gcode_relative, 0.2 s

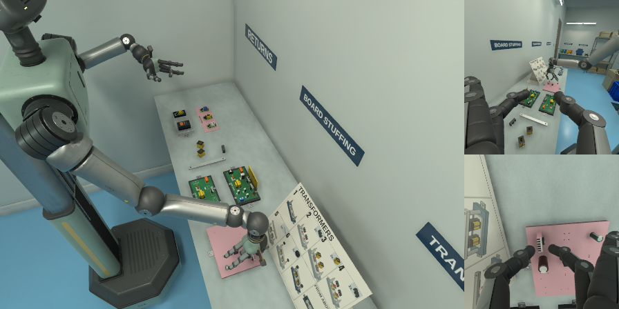R 573 -488 59, -1 0 -100, -100 0 1, 21, tips 0 -20 145, 23 101 131, 0 19 147, -23 102 129. L 429 293 410, 33 -94 -9, -94 -33 -1, 39, tips 0 29 145, 23 -99 132, 0 -28 146, -23 -99 132. Base. Camera 346 -901 1125, 22 64 -73, 94 -33 0

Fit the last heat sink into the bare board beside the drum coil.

T1 G91 G1 X1.2 Y-0.5 Z-2.2 A0.0 B0.0 C0.0 S21.1
T2 G91 G1 X0.0 Y0.0 Z0.0 A0.0 B0.0 C0.0 S39.5
